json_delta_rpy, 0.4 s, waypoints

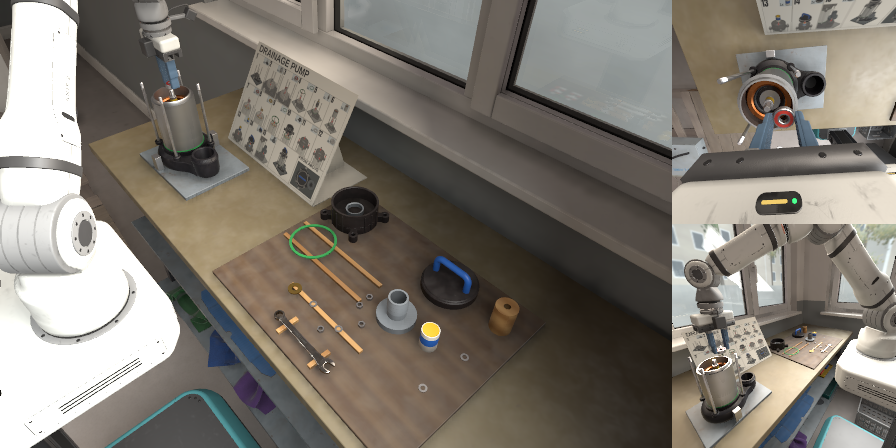R 483 464 258, 1 0 -100, 0 -100 0, 31. Base. Camera 45 -650 809, 49 55 -68, 74 -67 -1

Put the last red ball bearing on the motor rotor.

{"arm": {"position": {"x": 4.6, "y": 29.2, "z": -4.4}, "rotation": {"roll": 0.4, "pitch": -0.1, "yaw": 0.0}, "grip": 0.20}, "base": {"forward": -0.1, "left": 0.0, "turn_left": 0.0}}
